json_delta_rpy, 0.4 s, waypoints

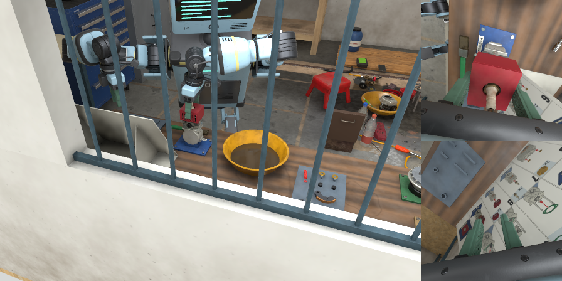R 432 -347 227, -2 0 -100, 82 57 -2, 30. L 412 -79 168, -4 -10 -99, 94 -35 0, 63. Base. Camera 1514 -14 846, -80 0 -60, 1 100 -1

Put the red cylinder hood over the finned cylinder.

{"right": {"position": {"x": 0.1, "y": 0.0, "z": -0.1}}, "left": {"position": {"x": 0.0, "y": 0.0, "z": -7.1}, "rotation": {"roll": 0.1, "pitch": -0.1, "yaw": 0.0}, "grip": 0.49}, "base": {"forward": -0.1, "left": 0.0, "turn_left": 0.0}}
